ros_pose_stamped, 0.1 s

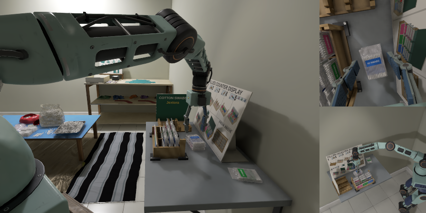R 722 18 85, 2 3 -100, 75 -66 0, 72. Base. Camera 43 -283 400, 76 58 -28, 61 -79 3
pose: {position: {x: 0.7221, y: 0.0175, z: 0.0850}, orientation: {x: -0.910, y: -0.415, z: -0.016, w: 0.007}}
gripper: {position: 0.0725}
base: {forward: 0.0000, left: 0.0000, turn_left: 0.000}

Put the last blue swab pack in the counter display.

pose: {position: {x: 0.7197, y: 0.0184, z: 0.0641}, orientation: {x: -0.910, y: -0.415, z: -0.015, w: 0.006}}
base: {forward: 0.0001, left: 0.0002, turn_left: 0.000}
